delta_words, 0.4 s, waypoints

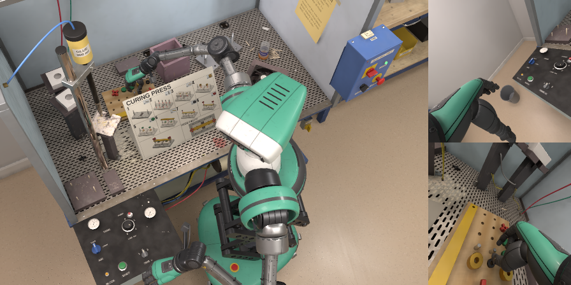R -318 1701 1313, -5 100 -1, -99 -5 -15, 10, tips 15 29 124, 15 64 126, 6 44 74, -10 40 66, -22 39 59. L -112 1503 396, 0 100 0, 99 0 17, 96, tips 15 12 123, 21 -106 124, 4 -106 125, -13 -107 122, -28 -104 102. Base. Camera 1758, 3 86 52, 100 -4 0

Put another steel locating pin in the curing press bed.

R left 2 down 19 open 1t500500500i500500500m500501500r500500500l500500500 L right 0 B500500500
